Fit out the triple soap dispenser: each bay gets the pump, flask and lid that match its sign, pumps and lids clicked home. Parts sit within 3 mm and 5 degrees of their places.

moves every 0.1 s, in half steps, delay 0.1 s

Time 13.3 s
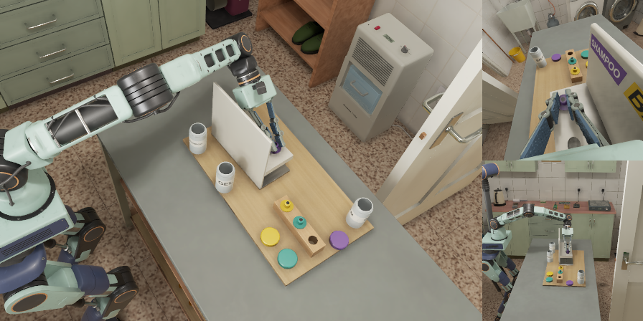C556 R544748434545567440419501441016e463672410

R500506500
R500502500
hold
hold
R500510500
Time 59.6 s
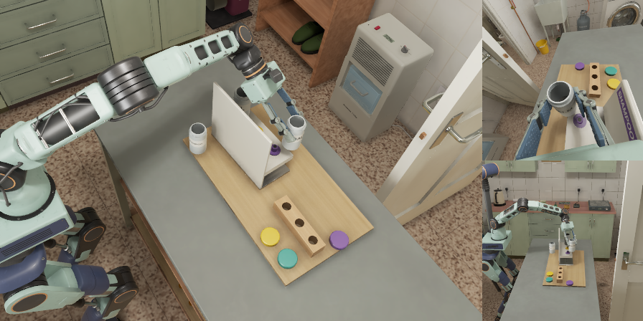C556 R552730436560566455440501420049e457659400

R420508562499524502500
R430516552499520502500
R445516540500516500500
R466512527500510500500
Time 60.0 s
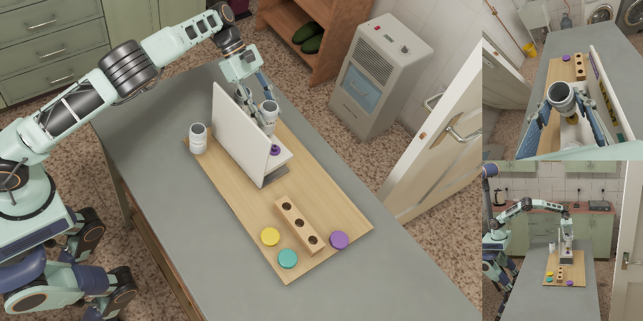C556 R535731449552566446428501431049e455661413

R482510513502506501500
hold
hold
R500500500
hold
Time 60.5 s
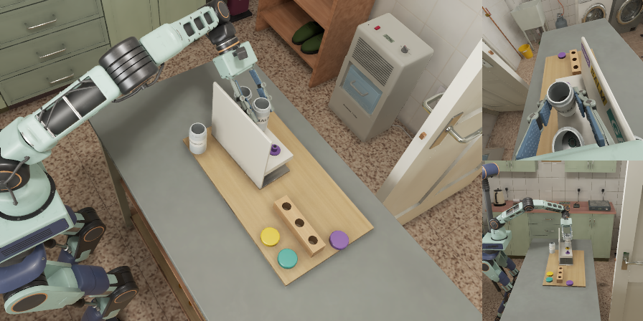C556 R532733451550566444425501434049e455662417

R500504500
R501512498
R501516498e508510496
R501516498
R498514499499500502500
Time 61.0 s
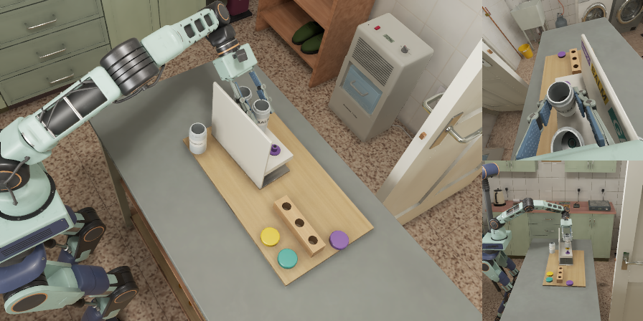C556 R532735451550566444425501434049e456663417

R499510502
R499510502
hold
hold
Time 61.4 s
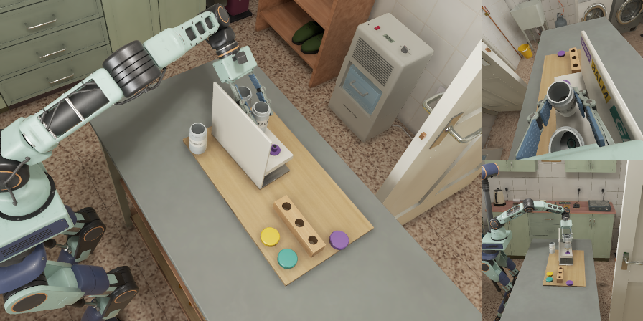C556 R532737451550566444425501434049e456664417

R500516500
R500528500
R500528500500500503500
R500518500
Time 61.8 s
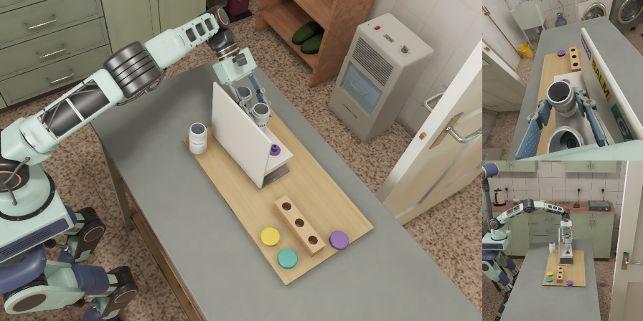C556 R532739451550566444425501434049e457665417

R500516500
hold
R500510500
R500504500500498503500
hold
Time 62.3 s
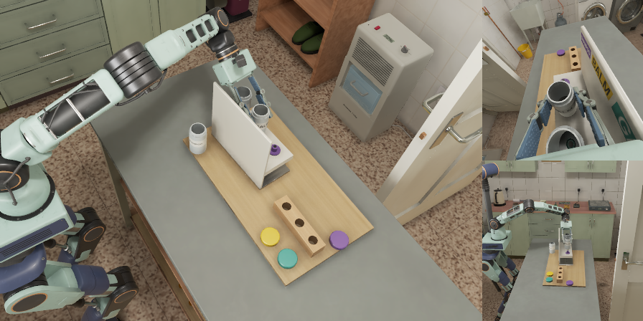C556 R532739451550566444425501434049e457666417

hold
R500504500502500501514
hold
hold
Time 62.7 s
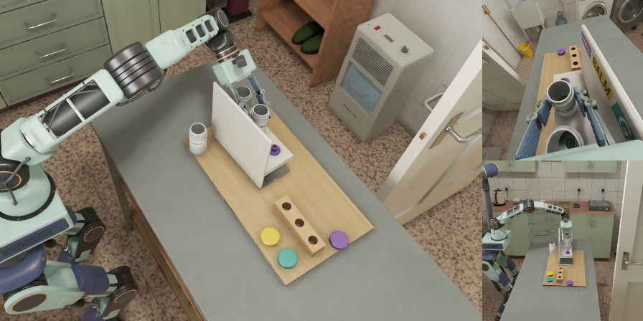C556 R532740451550566444425501434056e457665417

hold
R499498502
R495492506
R490484513
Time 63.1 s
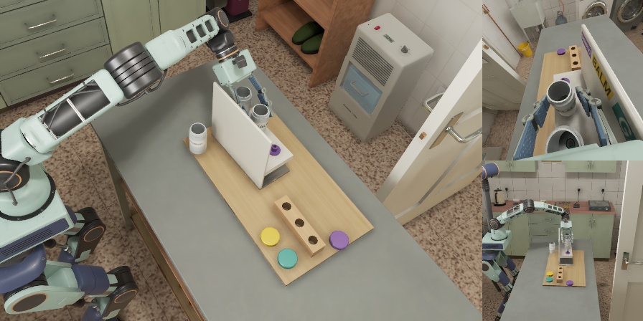C556 R532740451550567445425501434063e457665417

R481470523
R477456533
R480442538500496500500
R487434536500490500500
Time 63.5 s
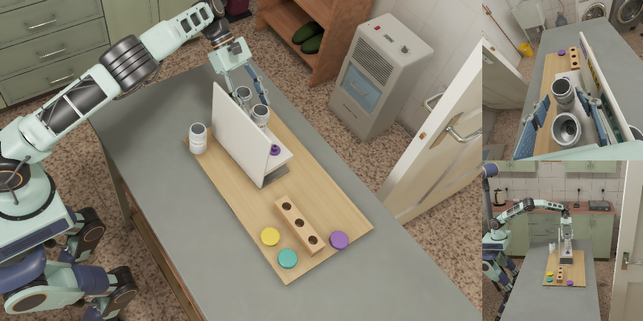C556 R528732457550567445426501433063e454663419

R483428528500484503500
R472422519500480503500
R455430502502476501500e466436450
R440446488503474502500
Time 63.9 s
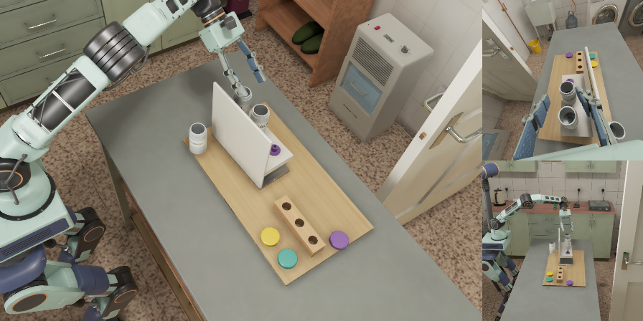C556 R523716462556568452435500424063e449655418

R427464473503472502500
R412478463502470504500
R406496461501470506500
R407512462501470506500e411436432
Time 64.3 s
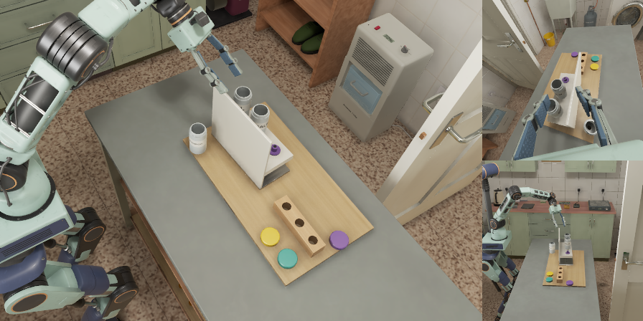C556 R506708456564569467454501411063e436637402

R421534468501474506500
R435552476501474506500
R449574487501474506500
R458588495501474506500
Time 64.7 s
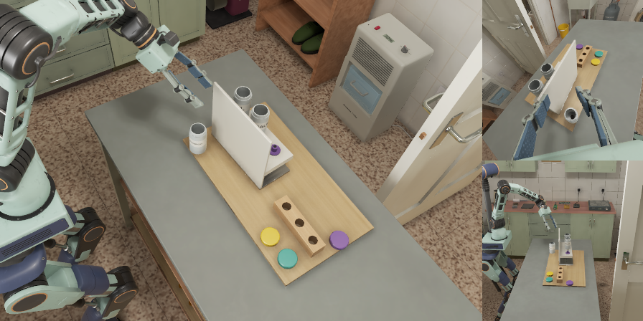C556 R489717450568571482474500403063e417626390

R466598501501474506500e524510496
R473598504501476506500e548520497
R482588506501480506500e556526504
R491576505502484504500e556528506
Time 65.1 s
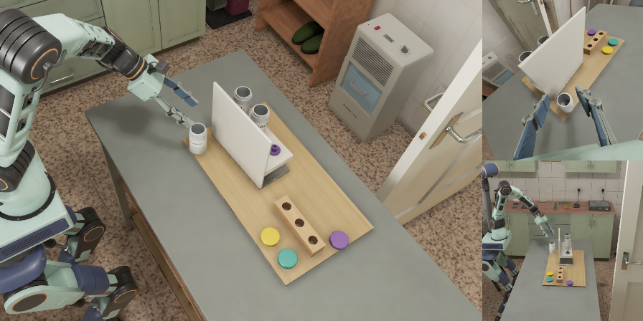C556 R482738451568573495493500400063e421627389

R495554503502490501500
R499532502502494501500
R502512501
R501504498
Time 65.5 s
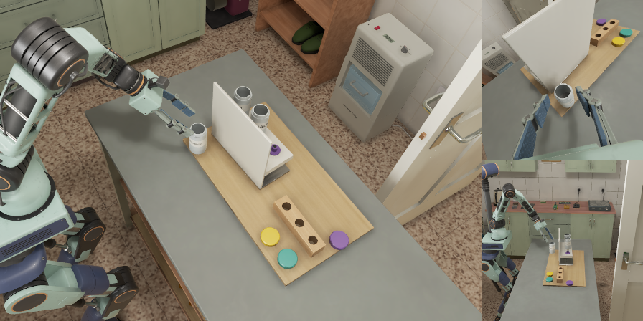C556 R481748451567574500500501400063e430632391

R500500500
hold
R502500501500500500505
R504508501
R508516499
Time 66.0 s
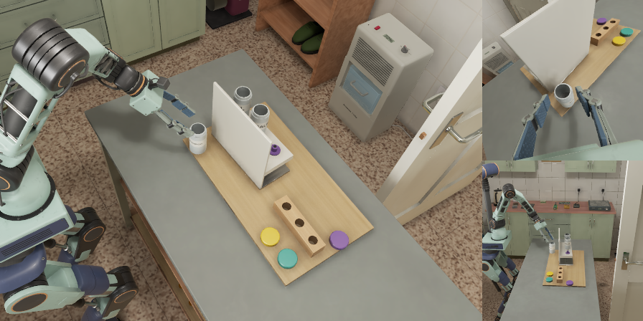C556 R481748451567574500500501400064e431633391

R516532500
R521546499
R526552500
R523550500e554544510
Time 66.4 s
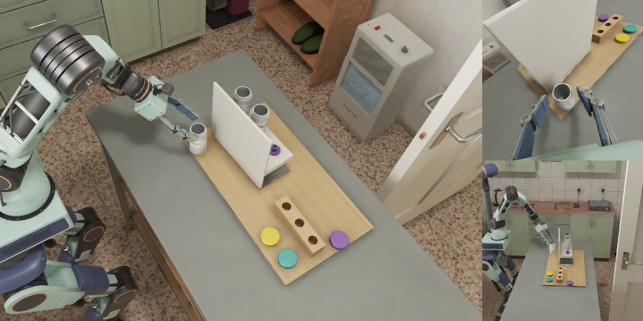C556 R485755451567574500500501400068e438637393

R516538500e541536507
R510522500500500500500
R504508501
R501504498
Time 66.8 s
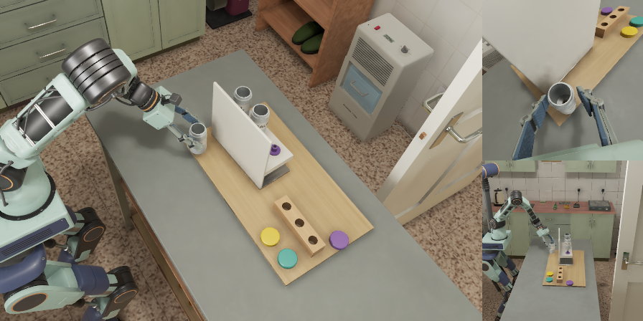C556 R488764451567574500500500400068e446645394

hold
hold
R500498500500500500460
R500498500500500500460
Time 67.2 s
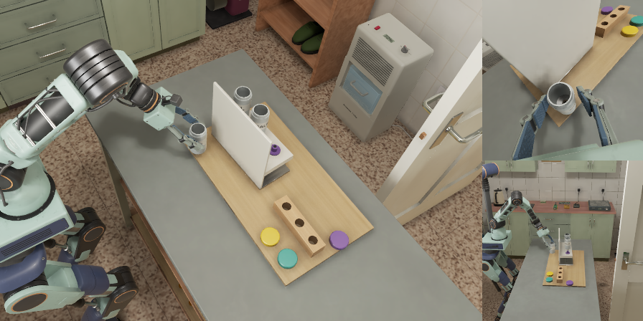C556 R488764451567574500500500400068e447645395

R500500500500500500460
R500500500500500500460
R500500500500500500460
R500500500500500500490
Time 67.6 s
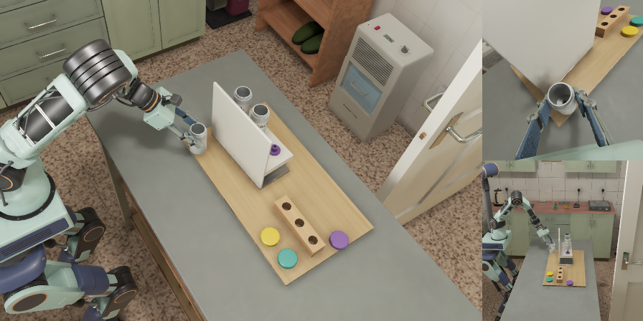C556 R488764451567574500500500400050e447645394

R500498500500500500490
R500490500500500500490
R501474498500502500500
R503450492500504500500
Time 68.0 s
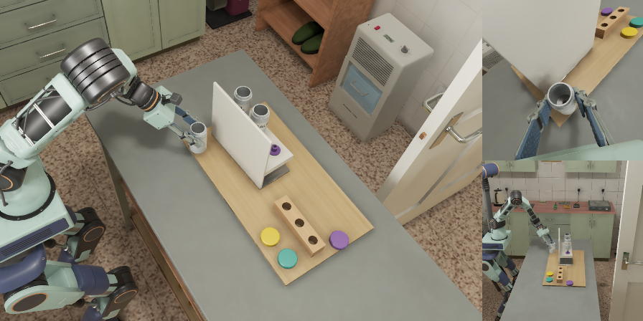C556 R488762451567574500499500400049e446644394

R508428486499508502500
R514410476499512502500e424446470
R519402469500516500500e417448470
R522400466498518499500e413454477
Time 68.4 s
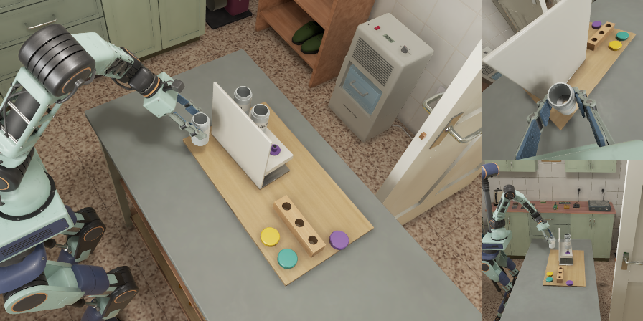C556 R491745447566575495492500400049e433634389

R523400465498520499500e417462485
R527400466498520499500e429470490
R533400468500520500500e443478495
R538404471500522500500e467488497
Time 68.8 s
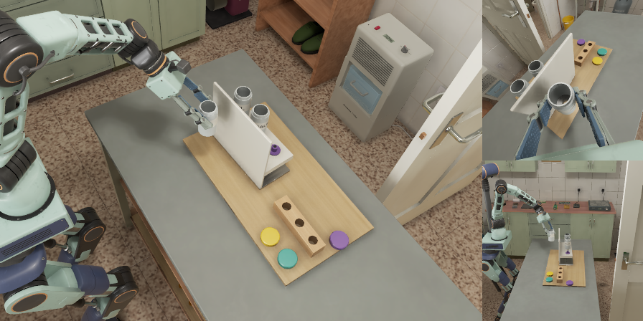C556 R497723439565574485478500402049e415625385

R544404476498522499500e494498498
R556416484498522499500e531510496
R569428491498522499500e561522500
R585450499500522497500e589536510
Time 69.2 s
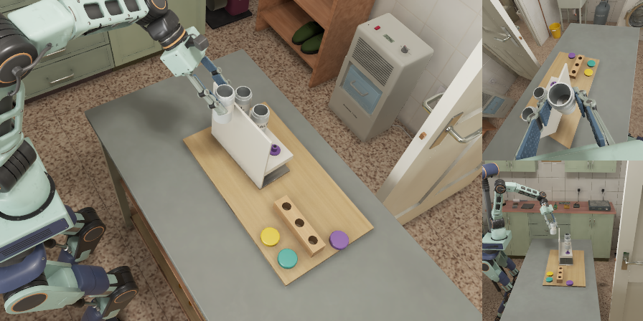C556 R508703435562575475462500407049e413625384

R596472508500524497500
R600502513500524497500
R600526513500522497500
R585552506498522496500
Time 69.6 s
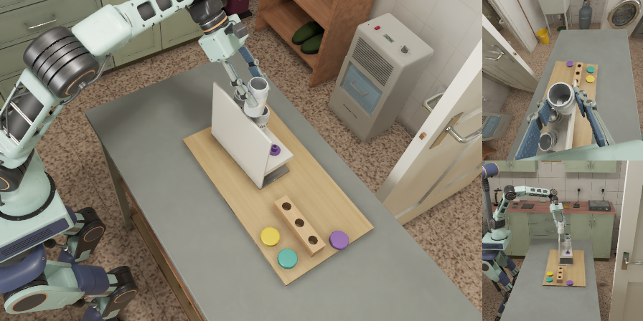C556 R528698436556575464446500416049e435635389

R570576499498522496500
R554594497498520496500
R541602494500520497500e556568529
R525598494500518497500
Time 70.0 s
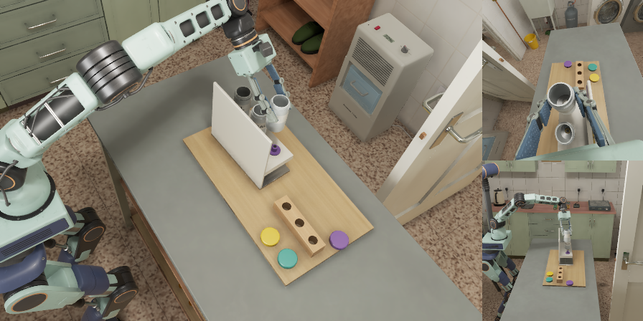C556 R542715435550574455433500426049e450649399

R512586494498516499500
R502562497500510500500
R498538499500506500500
R498514499
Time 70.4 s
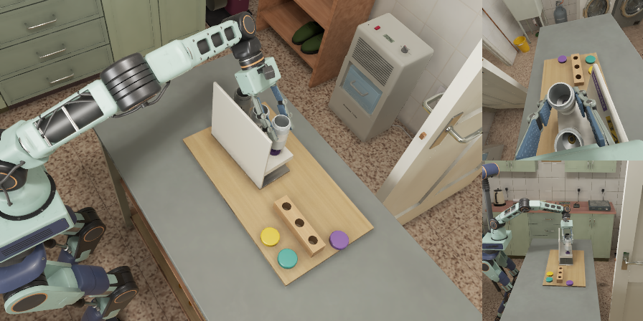C556 R544731434545573449425500433049e458660404

hold
R500500500
hold
R500502500
R500508500501500498500
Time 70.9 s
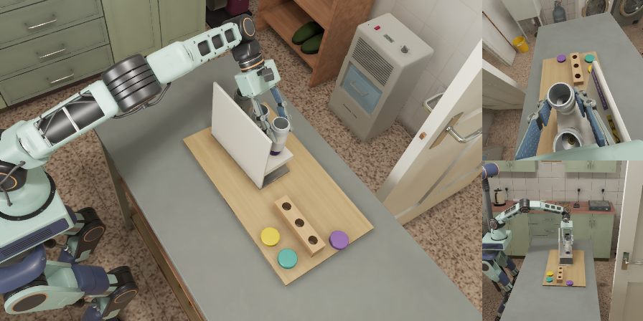C556 R544732434545573449425500434049e458661404

R499516502
R500518500
R500516500
R500510500
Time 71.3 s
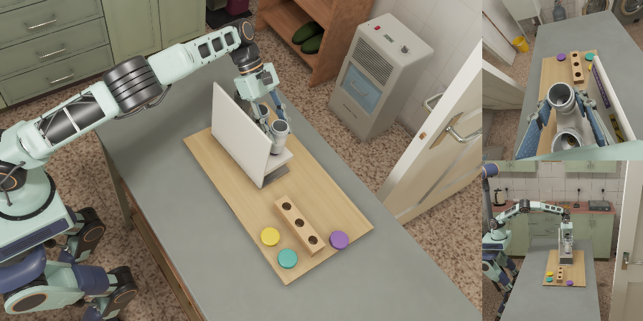C556 R544736434545573449425501434049e459662404

R500510500
hold
R500506500
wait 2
R500520500
